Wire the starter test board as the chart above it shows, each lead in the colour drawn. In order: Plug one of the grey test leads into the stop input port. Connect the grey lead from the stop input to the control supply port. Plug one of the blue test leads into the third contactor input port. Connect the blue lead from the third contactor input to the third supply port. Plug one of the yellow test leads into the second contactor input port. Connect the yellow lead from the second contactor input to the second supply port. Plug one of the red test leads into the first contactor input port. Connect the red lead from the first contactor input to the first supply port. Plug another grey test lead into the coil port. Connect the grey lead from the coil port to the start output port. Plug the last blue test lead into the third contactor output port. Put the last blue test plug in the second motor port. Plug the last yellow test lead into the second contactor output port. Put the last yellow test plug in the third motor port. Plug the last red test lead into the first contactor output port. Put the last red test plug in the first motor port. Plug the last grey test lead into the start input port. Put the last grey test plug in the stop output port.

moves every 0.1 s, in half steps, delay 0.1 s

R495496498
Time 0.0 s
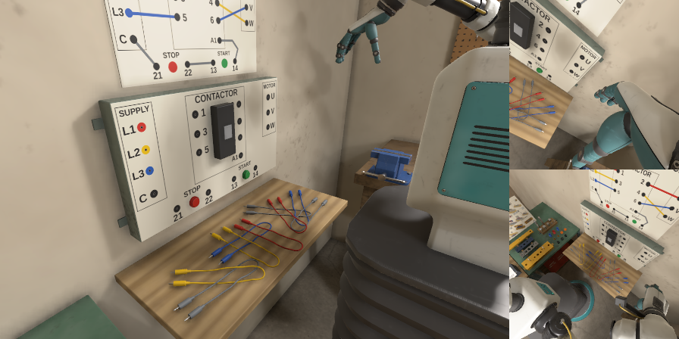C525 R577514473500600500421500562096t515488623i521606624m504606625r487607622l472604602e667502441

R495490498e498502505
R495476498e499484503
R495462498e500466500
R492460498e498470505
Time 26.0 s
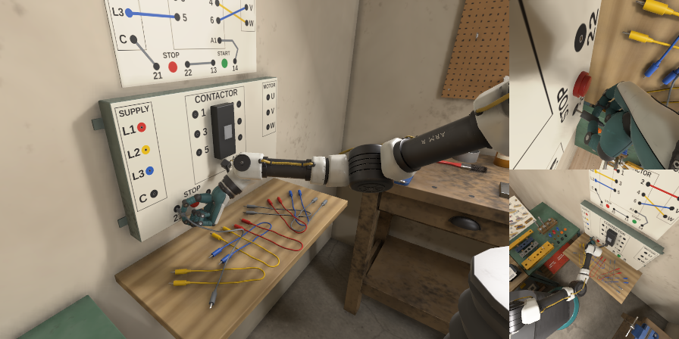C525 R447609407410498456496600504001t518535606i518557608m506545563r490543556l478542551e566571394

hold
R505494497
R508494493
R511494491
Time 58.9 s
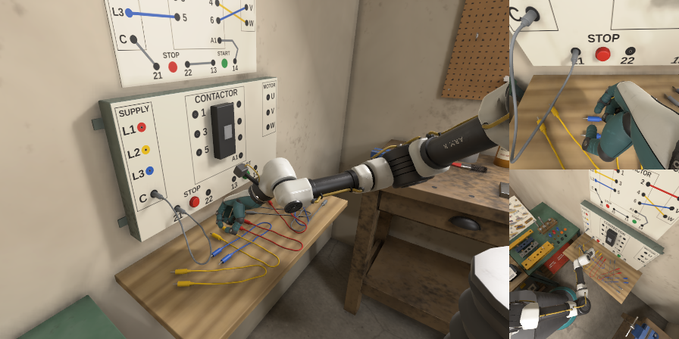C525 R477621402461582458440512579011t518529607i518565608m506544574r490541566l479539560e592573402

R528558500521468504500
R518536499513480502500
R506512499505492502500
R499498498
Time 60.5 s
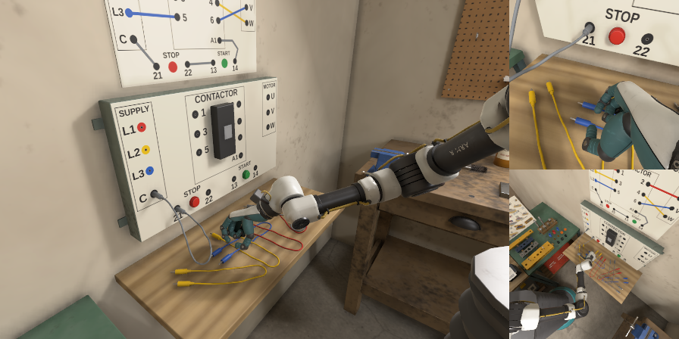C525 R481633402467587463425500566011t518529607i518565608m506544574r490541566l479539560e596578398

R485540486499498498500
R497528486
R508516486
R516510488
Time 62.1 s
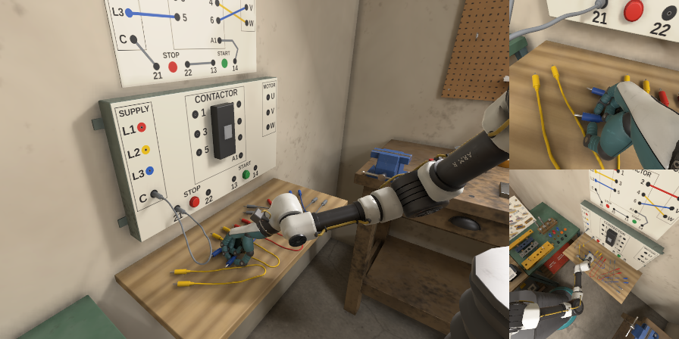C525 R481643398468587462424500564006t518533607i518564608m506544574r490541566l479539560e595585390

Rt500503500
hold
hold
Rt499500499
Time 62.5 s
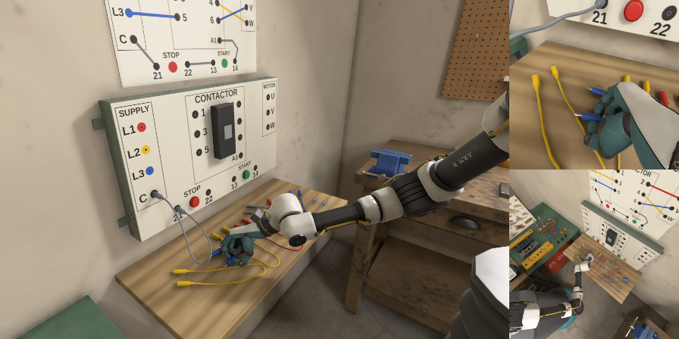C525 R481643398468587462424500564003t518536607i518564608m506544574r490541566l479539560e595585390

Rt500502497i501494498m500500499r500500499l500500499
Rt500508494i502489495m500500497r500500497l500500497
Rt501513492i503485492m500500497
Rm500500497r500500497l501500497
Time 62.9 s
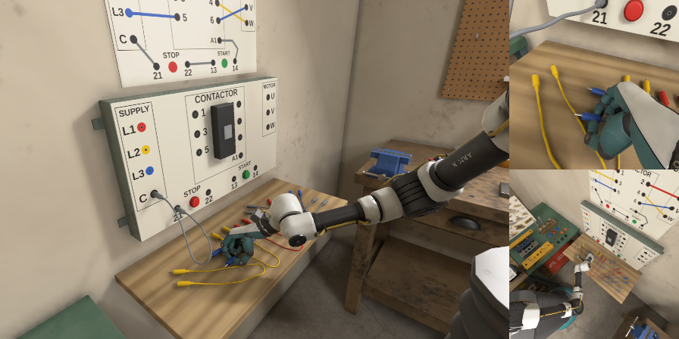C525 R481644398468587462424500564000t518537605i518560607m506544573r490541565l479539558e595585390

Rt501513493i502489494m500500497r500500497
Ri502488494m500500497l501501498
Rm500500497r500500497l500500498
Rm500500497l500500498
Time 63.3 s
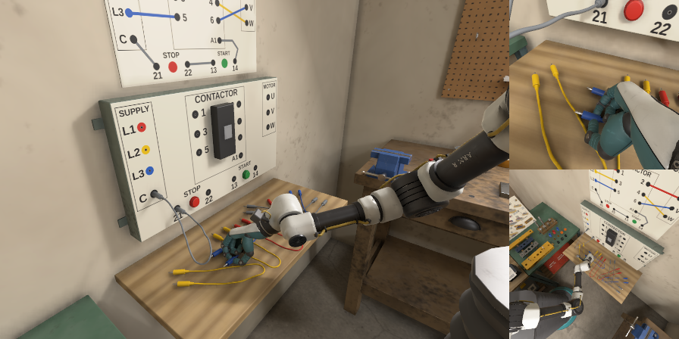C525 R481644398468587462424500565000t518538605i518560606m506544569r490541561l479539555e595585390

R500498500t501513492m500500497r500500497l500500498
hold
Rm500501497r499501498l500501498
hold
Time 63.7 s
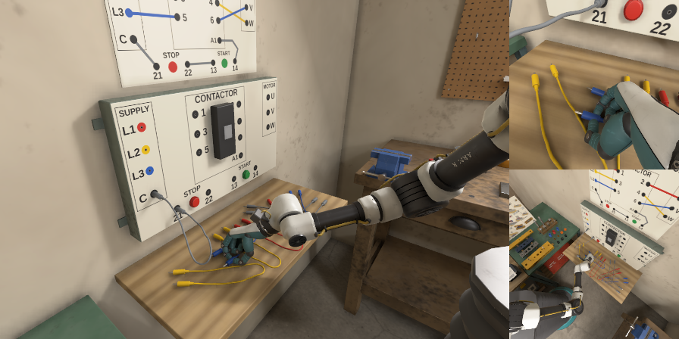C525 R481644398468587462424501565000t519538605i518560606m506544565r491541558l479540553e595585390

hold
Rr500501499l500501499
hold
hold
hold
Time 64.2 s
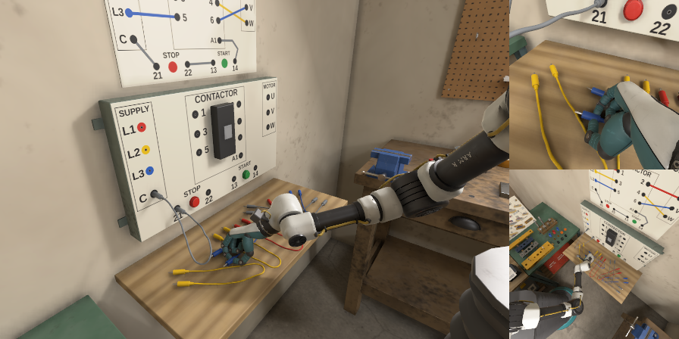C525 R481644398468587462424501565000t519538605i518560606m506545563r490542556l478541551e595585390

R502498496
R508492491
R516484484
R523476480
R522470478
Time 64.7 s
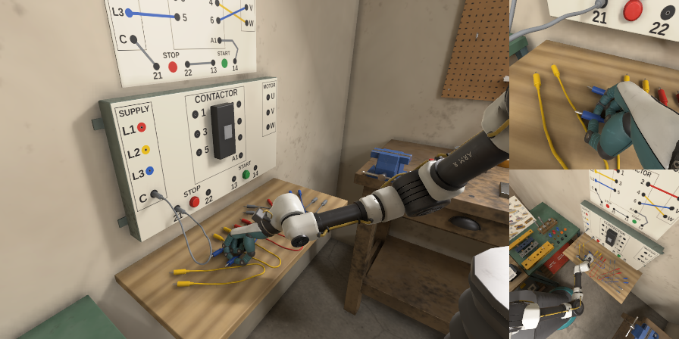C525 R483643397468587462424501565000t519538605i518560606m506545563r490542556l478541551e597585391

R520462482
R514452485
R508444491
R499442498
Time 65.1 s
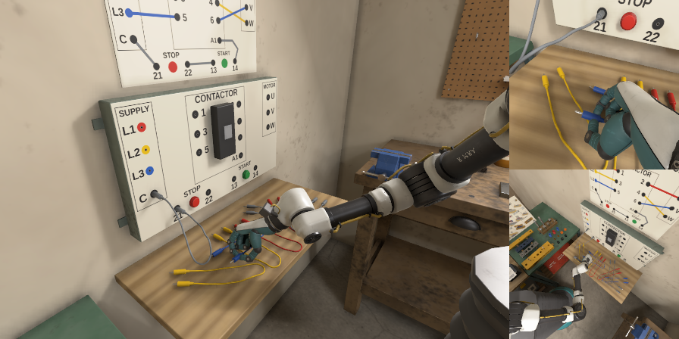C525 R487636394468587462424500565000t519538605i518560606m506545563r490542556l478541551e602580396

R479448519
R458458540
R451468551
R454480549
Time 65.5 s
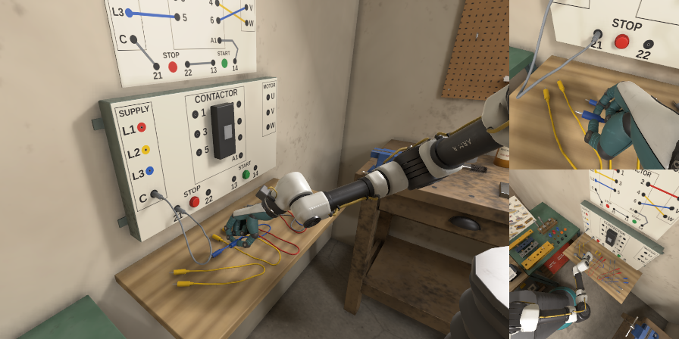C525 R484626397468587462424500565000t519538605i518560606m506545563r490542556l478541551e598573403

R458484547
R463482544500504500500
R475462542496510498500
R489438538492518493500
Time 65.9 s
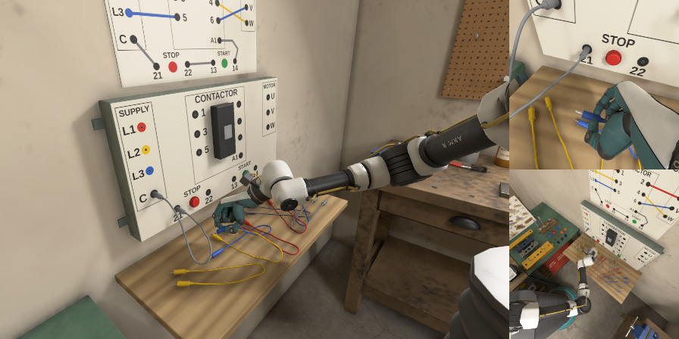C525 R475623407468586461424501565000t519538605i518560606m506545563r490542556l478541551e590572403

R495412524486526492500
R492398507483530494500
R485392490481532495500
R478392482478534498500
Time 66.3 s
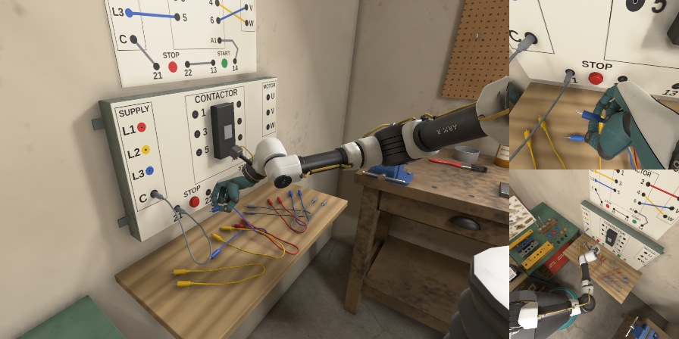C525 R472608413465584459436510576000t519538605i518560606m506545563r490542556l478541551e587559410

R475394480477534499500
R476394482476532502500
R477392483477530504500
R479392484477530504500
